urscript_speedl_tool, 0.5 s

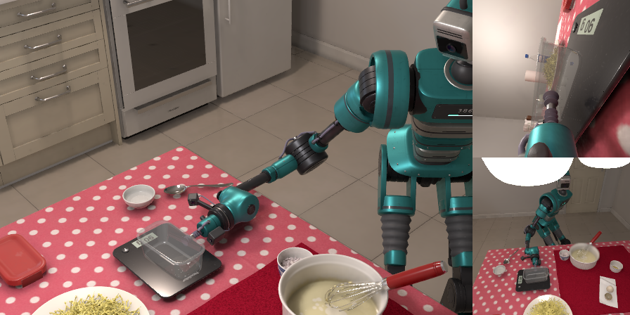R -148 993 1217, -73 4 -69, -25 91 32, 40. Camera 1045, -2 53 85, 100 3 0

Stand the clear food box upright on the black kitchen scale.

speedl(in_tool([0.000, -0.002, -0.016, 0.00, 0.00, 0.00]), a=5)
rq_move(0)
